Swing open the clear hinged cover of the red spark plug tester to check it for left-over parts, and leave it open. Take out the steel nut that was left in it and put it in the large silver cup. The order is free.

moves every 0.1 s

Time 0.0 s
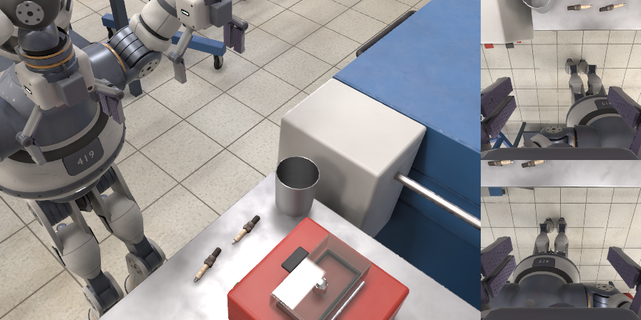C548 R439628377500600500432500427120e378595360 L486628423500600500432500427120e487603483

hold
L504504495498501498500
L509511487496501494500
L516519478493501490500
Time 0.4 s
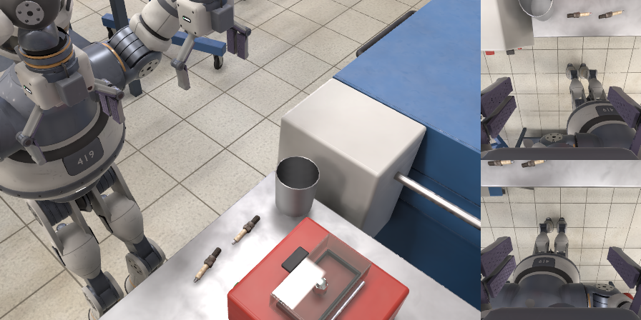C548 R439628377500600500432500427120e378595360 L488631420505600496431501428120e488603483

L522525470490502487500
L526528467488503486500
L527529466487503485500e513512499
L526529465486503484500e518518497
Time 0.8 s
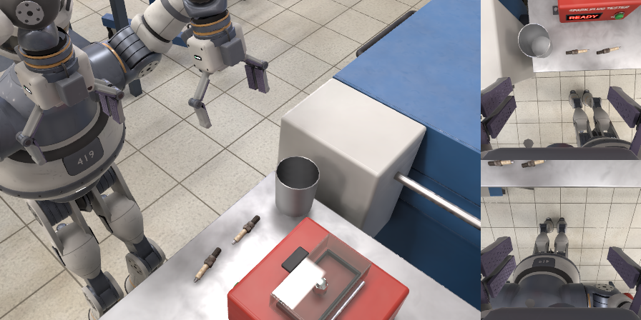C548 R439628377500600500432500427120e378595360 L499642407524595481429504430120e491606482

L526529464486503484500e517518496
L526529465487503484500e513514496
L526528465487503484500e510511495
L525528465486503484500e511513493
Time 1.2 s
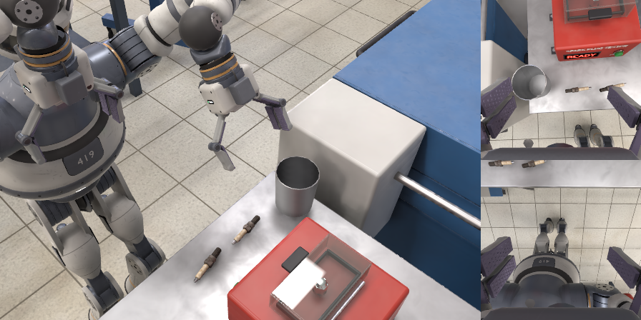C548 R438628377500600500432500427120e378595360 L509654392543583464427508432120e497612480

L525530465487503485500
L526529465487503484500
L526528465487504484500
L524527466487504485500
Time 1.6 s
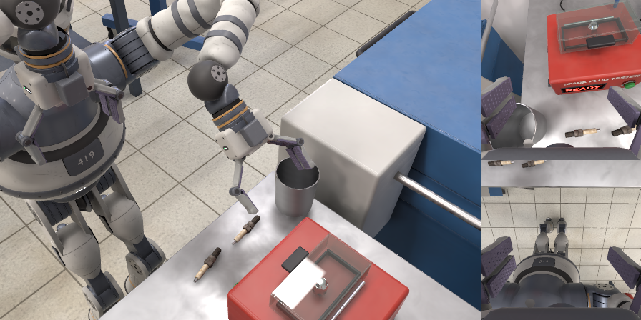C548 R439628377500600500432500427120e378595360 L520666378557565450427512433120e501617473

L525526466488503486500
L526521468490503489500
L525514471494502493500
L522508477496501496500
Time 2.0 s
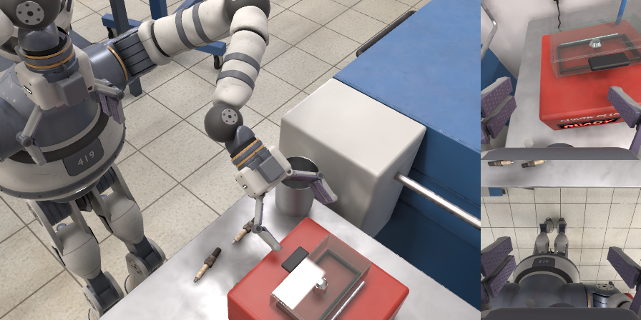C548 R439628377500600500432500427120e378595360 L530673366563552442426515434120e504624464

L519504481
L513502488499500499500
L506500495
hold
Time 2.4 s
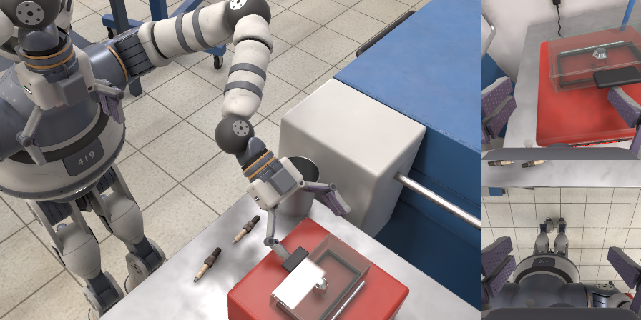C548 R439628377500600500432500427120e378595360 L534674362563550441426515434120e504626460

hold
L501500500
L501498500
L502491498499500499500
L505481496498500498500
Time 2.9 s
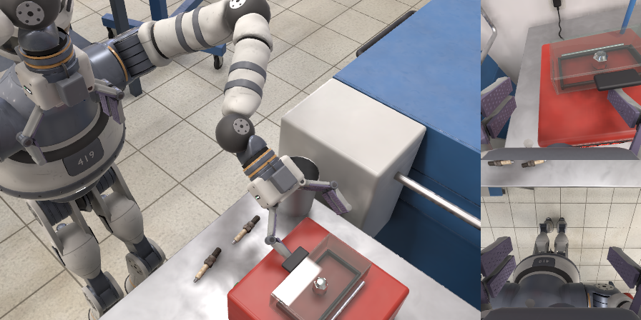C548 R439628377500600500432500427120e378595360 L535672361563550441426515434120e504626460

L509472492496500496500
L513467488495500496500
L517468484495500495500
L520471481495500495500
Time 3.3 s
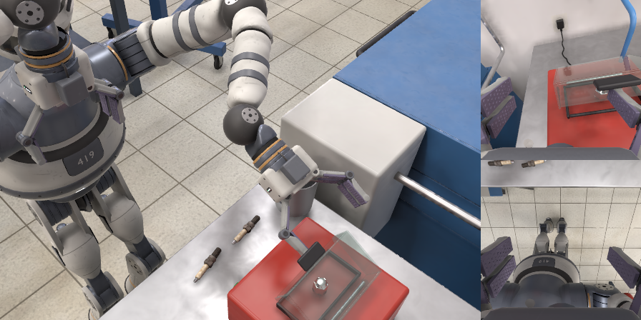C548 R439628377500600500432500427120e378595360 L540660356566542438427516433120e502623459

L522475479494500495500
L523478477494500495500
L525482476494500494500
L525487476494500494500
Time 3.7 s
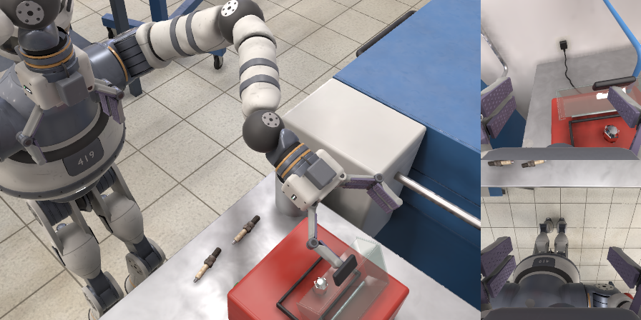C548 R439628377500600500432500427120e378595360 L550651347569532435428517432120e501624451

L521493480495500496500
L515498486497500497500
L508500492
hold
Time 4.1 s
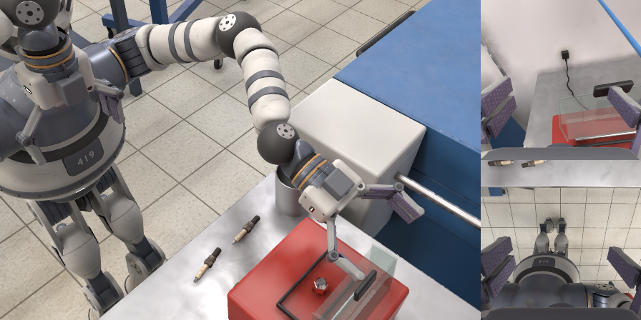C548 R439628377500600500432500427120e378595360 L556650342570528434429517432120e500628445

hold
L500501500
hold
L498501501
L490502505501499503500
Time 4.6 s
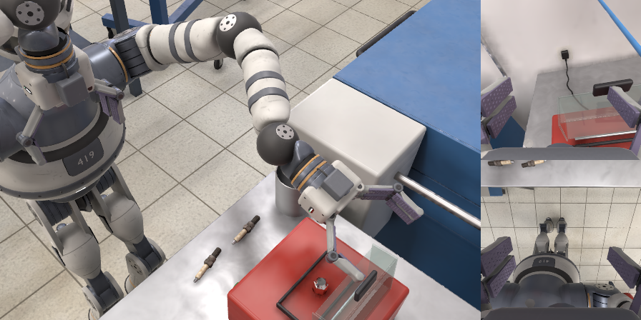C548 R439628377500600500432500427120e378595360 L555651342570528434429516432120e500628445

L480502510503498507487e500492510
L469504514505497511500
L463509515506497514465
L462515511507497515500
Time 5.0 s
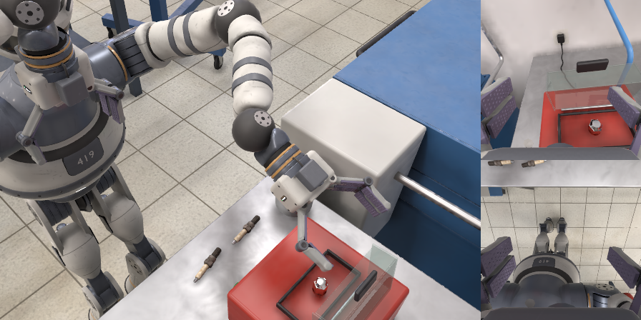C548 R439628377500600500432500427120e378595360 L543653347567542439429510430119e499623449

L464518506507497516460
L467520501507497515460
L470521497507498514460
L477518496505498511476
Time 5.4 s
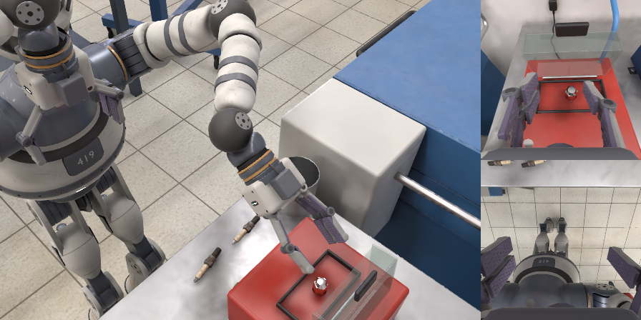C548 R439628377500600500432500427120e378595360 L530661347559560445431502428053e497621447

L483514497504499508500
L491508499
L497503500501500502500
hold
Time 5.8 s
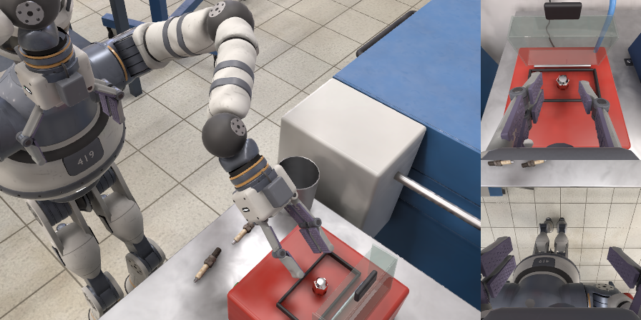C548 R439628377500600500432500427120e378595360 L526664347556564447431500427050e496622444

hold
L505506495500500500497
L509512491500500500496
L511516489
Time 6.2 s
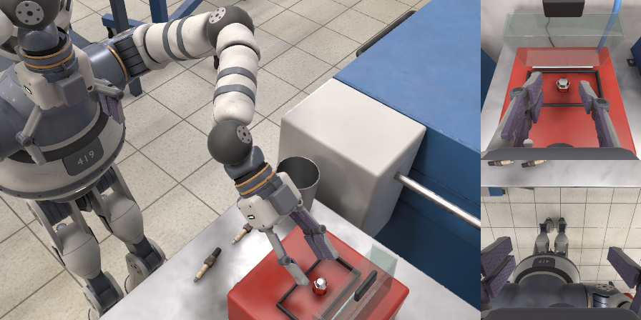C548 R439628377500600500432500427120e378595360 L529667344556565448432500427050e496623442

L510515490e502514490
L508512492
L506508494
L503505497
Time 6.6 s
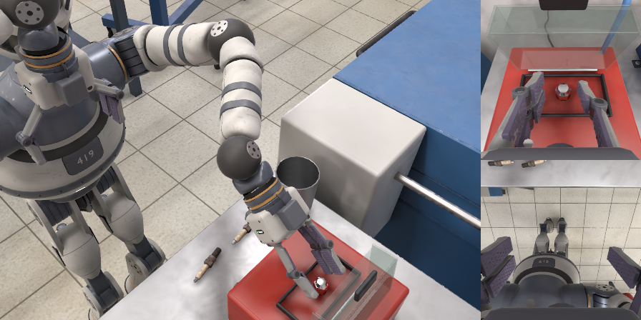C548 R439628377500600500432500427120e378595360 L532672341556564448431500427046e496628439

L501502499
hold
L500500500500500500460
L500500500500500500460
L500500500500500500460
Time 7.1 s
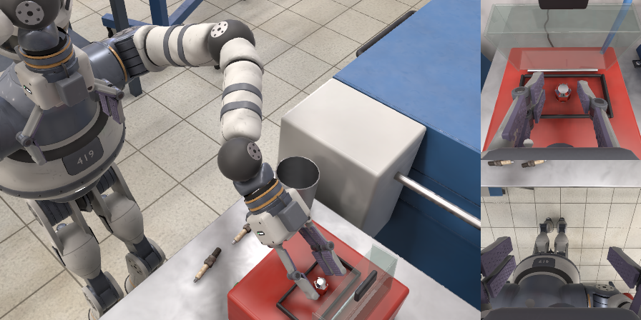C548 R439628377500600500432500427120e378595360 L532672341556564448431500427046e496628439

hold
L500500500500500500460
L500500500500500500473
hold
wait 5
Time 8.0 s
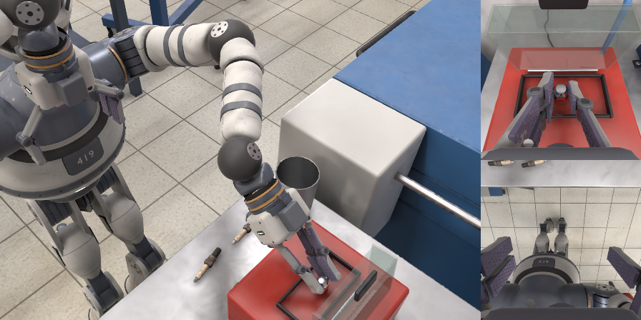C548 R439628377500600500432500427120e378595360 L532672341556564447431500427020e496628439

L498488503
L496477508501500501500
L495473521503500504500
L495478534506499507500
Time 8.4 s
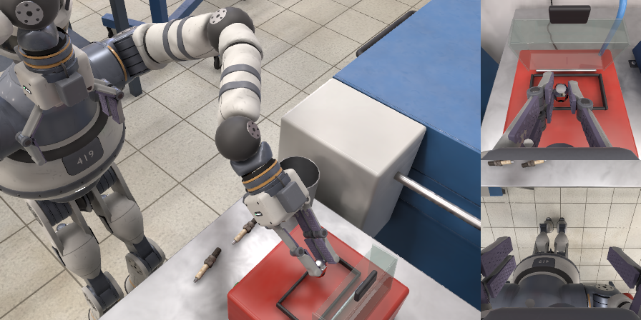C548 R439628377500600500432500427120e378595360 L531664347554567449432500427020e496624442

L497489546509499510500e511491533
L498500554512500512500
L498508558513500513500
L498507558513500513500
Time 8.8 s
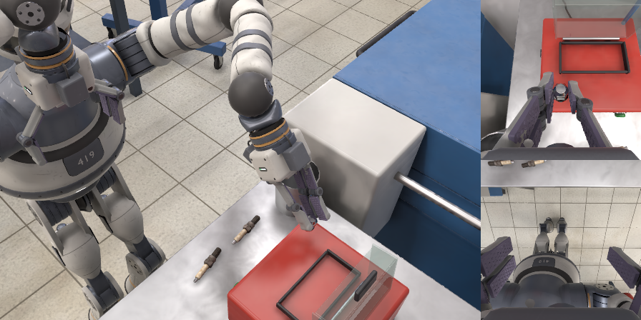C548 R439628377500600500432500427120e378595360 L529663369542581460432500427020e500621457

L498507559513500514500
L498508559513500514500
L499508559513499513500e508508531
L499508557513499512500e506508529
